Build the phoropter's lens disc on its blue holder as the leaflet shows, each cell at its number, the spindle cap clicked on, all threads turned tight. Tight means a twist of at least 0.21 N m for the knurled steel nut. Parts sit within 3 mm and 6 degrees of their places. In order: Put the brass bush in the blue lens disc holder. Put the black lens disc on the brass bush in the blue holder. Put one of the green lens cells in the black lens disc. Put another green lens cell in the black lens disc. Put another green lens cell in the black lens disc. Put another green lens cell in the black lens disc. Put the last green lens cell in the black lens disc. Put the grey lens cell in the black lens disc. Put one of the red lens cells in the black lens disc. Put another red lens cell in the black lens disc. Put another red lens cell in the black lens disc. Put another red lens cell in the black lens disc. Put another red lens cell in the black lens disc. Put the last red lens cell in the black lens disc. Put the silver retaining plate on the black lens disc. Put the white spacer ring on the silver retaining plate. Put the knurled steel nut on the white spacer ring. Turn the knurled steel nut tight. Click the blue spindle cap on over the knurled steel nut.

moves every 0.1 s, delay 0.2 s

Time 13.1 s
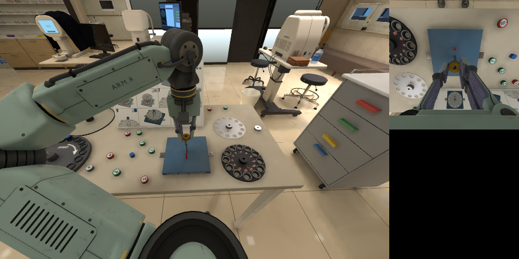C544 R494582323500600500400500496023e423547274

R499501501
R500503500
R500504500
R500504500
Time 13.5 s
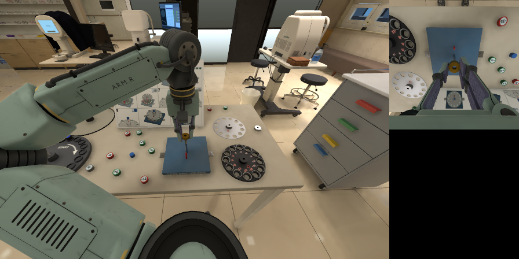C544 R493582324500600500400500496023e423547274

R500503500
hold
hold
hold
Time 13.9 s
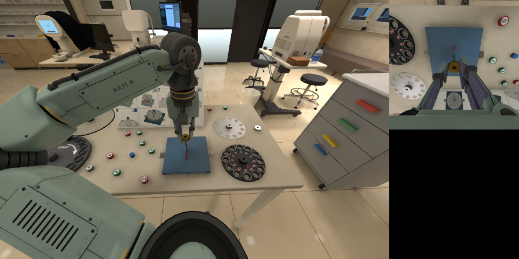C544 R493584324500600500400500496023e423548274

R500507500
R500514500e498503498
R500521500
R500525500
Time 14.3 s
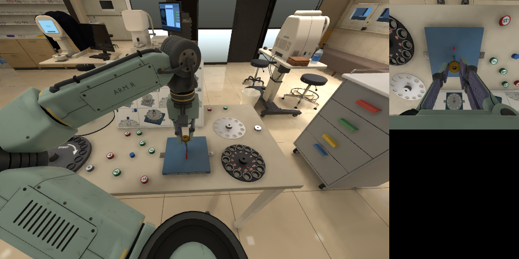C544 R493586324500600500400500496023e422549274

R500528500
R500527500
R500523500
R500518500
